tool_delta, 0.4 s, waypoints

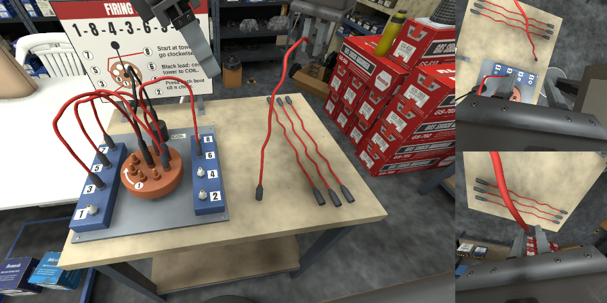R 193 185 493, 12 98 15, -68 -3 73, 18. L -31 129 306, 39 91 10, 24 0 -97, 56. Base. Head -10 48. Camera 514, 0 74 67, 100 0 0

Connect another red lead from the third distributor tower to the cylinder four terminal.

R485458550494538539482 L498502592500493500500 B500500500
